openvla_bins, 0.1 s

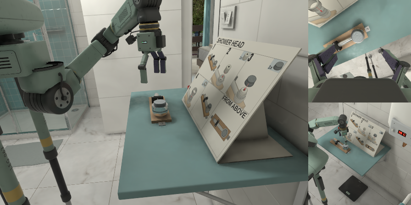R -4 -86 652, 7 92 38, -40 37 -84, 120. Camera 327, -6 -92 -38

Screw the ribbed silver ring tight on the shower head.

124 125 126 128 128 128 254
